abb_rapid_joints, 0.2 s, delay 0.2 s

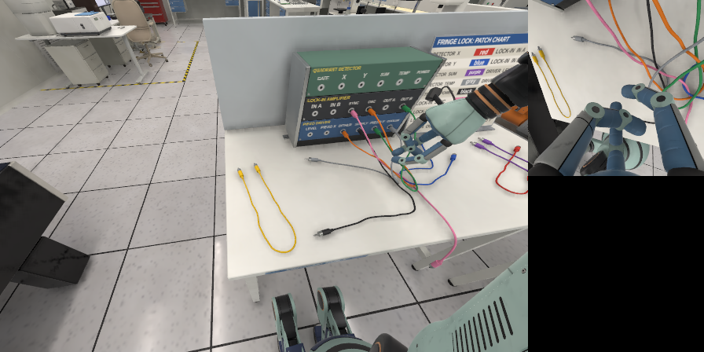R joints 49 -1 94 37 88 77, 382 -183 980, 24 40 -89, -58 -67 -46, 26, tips 0 29 108, 15 9 147, -15 9 146. Torso joints 36. Base. Head -9 49. Camera 96 198 1276, 65 -10 -75, -15 -99 0
MoveAbsJ [48.5,-1.2,93.6,36.7,88.2,76.7], vmax, fine, tool0;
g_MoveTo 26.5;
Set_thumb [0.0,29.2,108.1];
Set_index [14.6,8.7,146.9];
Set_middle [-15.1,8.8,146.5];
Set_torso [36.4];
Set_base [0.0,0.0,0.0];
Set_head [-8.6,48.8];

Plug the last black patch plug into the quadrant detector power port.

MoveAbsJ [43.1,-4.1,106.0,34.5,96.1,49.8], vmax, fine, tool0;
g_MoveTo 26.6;
Set_thumb [0.0,29.3,108.7];
Set_index [14.5,8.7,147.0];
Set_base [0.0,-0.1,0.0];
Set_head [-8.8,48.8];
